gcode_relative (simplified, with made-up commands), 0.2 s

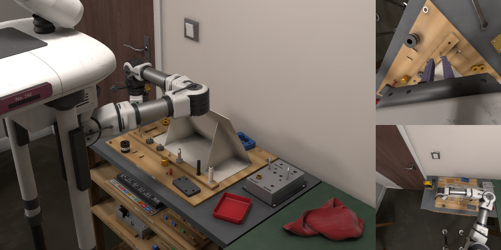R 627 212 106, 0 -1 -100, 66 75 -1, 19. Base. Camera -409 -1055 1018, 63 60 -50, 69 -72 0

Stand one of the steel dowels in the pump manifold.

G91 G1 X7.1 Y-0.3 Z-14.1 A0.7 B0.0 C-0.5 S19.4
